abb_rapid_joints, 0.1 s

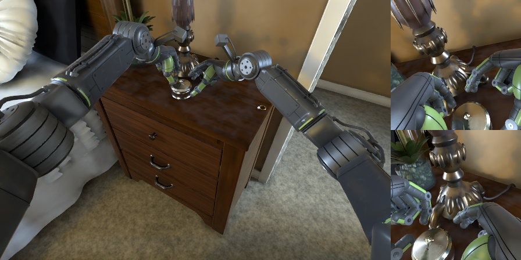R joints 57 33 -41 73 64 -51 50, 681 -155 779, 15 72 -68, 98 -20 -1, 85, tips 15 -3 124, 24 97 125, 6 97 125, -10 40 66, -21 39 60. L joints 85 -7 -69 32 71 -52 22, 689 -104 803, -2 -30 -95, -94 33 -9, 10, tips 17 -29 106, 17 -65 108, 6 -44 74, -10 -40 66, -21 -39 59. Torso joints 208. Camera 101 -21 1178, 67 -16 -72, -24 -97 0
T_ROB_R: MoveAbsJ [57.2,32.6,-41.4,73.4,63.8,-50.7,49.5], vmax, fine, tool0;
T_ROB_R: g_MoveTo 84.7;
T_ROB_R: Set_thumb [14.9,-2.9,124.2];
T_ROB_R: Set_index [23.5,96.6,125.4];
T_ROB_R: Set_middle [6.0,97.0,125.3];
T_ROB_R: Set_ring [-9.7,40.1,66.4];
T_ROB_R: Set_little [-21.1,39.3,59.9];
T_ROB_L: MoveAbsJ [85.3,-6.6,-69.2,32.5,70.5,-52.4,22.2], vmax, fine, tool0;
T_ROB_L: g_MoveTo 10.2;
T_ROB_L: Set_thumb [17.3,-29.1,106.1];
T_ROB_L: Set_index [17.5,-64.8,107.9];
T_ROB_L: Set_middle [6.2,-43.7,74.1];
T_ROB_L: Set_ring [-9.9,-40.1,65.8];
T_ROB_L: Set_little [-21.0,-39.5,59.1];
Set_torso [208.3];

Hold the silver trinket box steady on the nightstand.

T_ROB_R: MoveAbsJ [56.8,30.5,-42.2,72.4,61.5,-49.5,50.8], vmax, fine, tool0;
T_ROB_R: g_MoveTo 85.0;
T_ROB_R: Set_thumb [15.0,-3.2,123.9];
T_ROB_R: Set_index [23.7,97.0,125.2];
T_ROB_R: Set_middle [6.0,97.2,125.3];
T_ROB_R: Set_ring [-9.8,40.5,66.3];
T_ROB_R: Set_little [-20.9,39.1,60.0];
T_ROB_L: g_MoveTo 10.4;
T_ROB_L: Set_thumb [17.2,-28.9,106.2];
T_ROB_L: Set_index [17.1,-65.1,107.6];
T_ROB_L: Set_middle [6.1,-44.0,74.2];
T_ROB_L: Set_ring [-10.0,-40.1,66.4];
T_ROB_L: Set_little [-20.6,-39.5,59.1];
